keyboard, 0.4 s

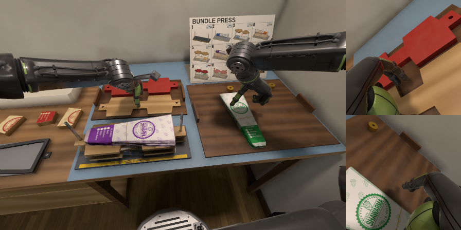R 289 404 413, -1 100 -1, 99 1 11, 96, tips 15 -12 123, 23 102 125, 6 106 125, -10 41 66, -21 39 59. L -147 438 472, 0 100 1, 9 1 -100, 59, tips 15 -10 125, 24 -84 126, 6 -83 125, -10 -40 66, -21 -39 59. Base. Head -10 49. Camera 494, 0 76 65, 100 0 0

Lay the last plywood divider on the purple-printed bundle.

L> a2 f29 e1 x1
